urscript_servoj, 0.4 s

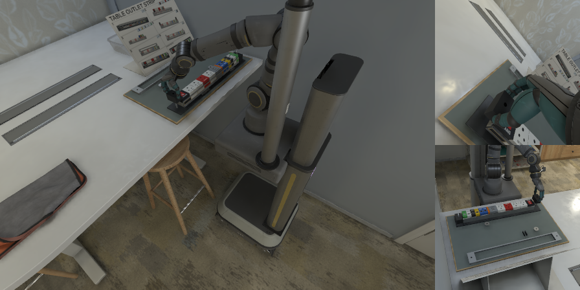R joints 11 -22 42 128 -9 37 39, 373 179 1091, 1 -2 -100, 100 1 1, 46, tips 12 9 104, 17 68 105, 3 68 105. Torso joints 585. Base. Camera -219 618 1607, 42 -48 -77, -80 -59 -6
servoj([0.1921, -0.3776, 0.7414, 2.2315, -0.1630, 0.6402, 0.6736])
rq_move(110)
set_thumb([0.012, 0.009, 0.104])
set_index([0.017, 0.068, 0.105])
set_middle([0.003, 0.068, 0.105])
set_torso([0.585])
set_base([0.000, 0.000, 0.0000])

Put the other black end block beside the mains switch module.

servoj([0.2053, -0.3692, 0.7615, 2.2506, -0.1767, 0.6130, 0.6945])
rq_move(157)
set_thumb([0.016, 0.040, 0.097])
set_index([0.017, 0.048, 0.101])
set_middle([0.003, 0.056, 0.102])
